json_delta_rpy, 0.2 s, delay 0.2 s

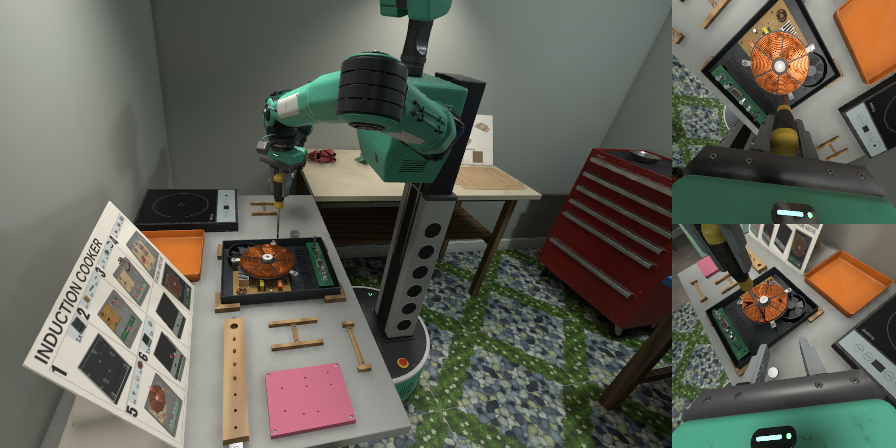R 427 15 198, 34 61 -71, 87 -49 0, 45. L 446 163 240, 0 0 -100, 68 -73 0, 29. Base. Camera 561 1035 661, -27 -82 -50, -96 24 12

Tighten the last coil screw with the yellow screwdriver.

{"right": {"position": {"x": 0.0, "y": -0.4, "z": 0.0}}, "left": {"position": {"x": 2.3, "y": -9.1, "z": -7.5}, "rotation": {"roll": -0.2, "pitch": -0.3, "yaw": 10.4}, "grip": 0.00}}
